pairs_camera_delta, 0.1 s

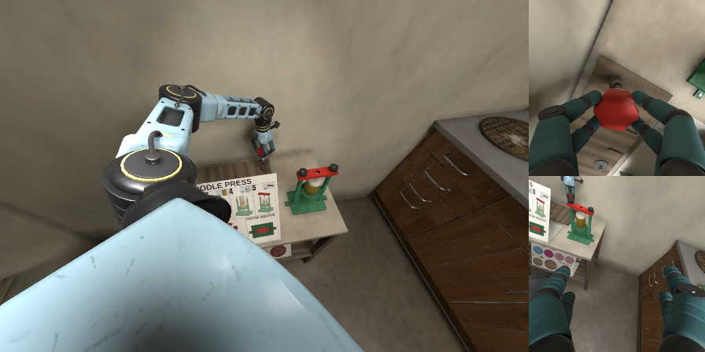R 524 219 207, -11 -32 94, 89 -46 -5, 112, tips 19 -66 131, 19 66 131, -19 66 131, -19 -66 131. L -7 -117 826, 0 58 82, 62 64 -45, 35, tips 19 25 130, 19 -27 131, -19 -27 131, -19 25 130. Base. Head 49 54. Camera 750, 0 -58 -81

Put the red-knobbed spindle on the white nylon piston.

R: position x=+0 y=+0 z=+0 rotation rx=+0.1 ry=+0.0 rz=+0.0 | L: position x=+6 y=-30 z=-50 rotation rx=+0.0 ry=-0.9 rz=-1.2 grip=-15 thumb thumb_x=+0 thumb_y=-21 thumb_z=-8 index index_x=+0 index_y=+35 index_z=-16 middle middle_x=+0 middle_y=+36 middle_z=-17 ring ring_x=+0 ring_y=-34 ring_z=-15 | base forward=+0 left=+0 turn_left=+0.0 | head pan=-0.1 tilt=+0.0
